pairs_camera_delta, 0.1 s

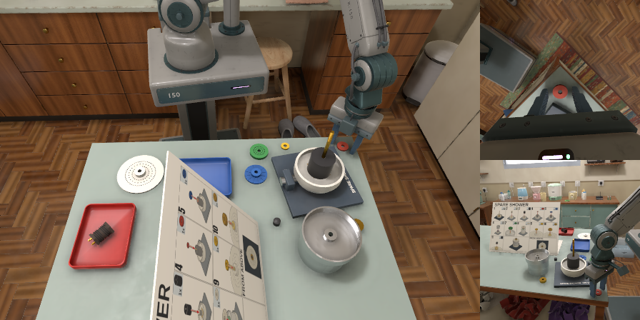R 270 -42 809, -1 61 79, 80 48 -36, 47. Base. Camera 627, 1 -61 -80

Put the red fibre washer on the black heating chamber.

position x=+0 y=+0 z=+0 rotation rx=+0.1 ry=+0.2 rz=-0.1 | base forward=+0 left=+0 turn_left=+0.0
